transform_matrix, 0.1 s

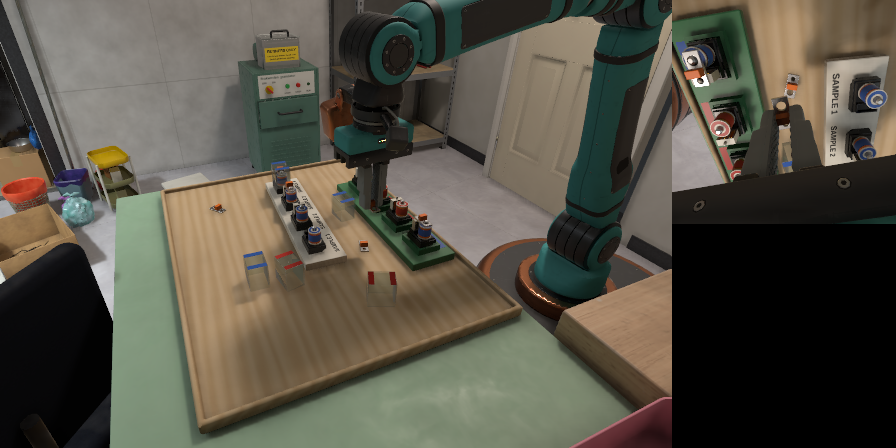R 696 262 939, 0 0 -100, 93 37 0, 12. Camera 816 833 1263, -9 -84 -54, -99 11 0
matrix: -0.366 0.931 0.002 0.696 0.931 0.366 0.000 0.262 -0.001 0.002 -1.000 0.939; gripper: 0.012

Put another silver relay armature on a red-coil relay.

matrix: -0.309 0.951 0.002 0.646 0.951 0.309 -0.001 0.225 -0.001 0.001 -1.000 0.939; gripper: 0.008
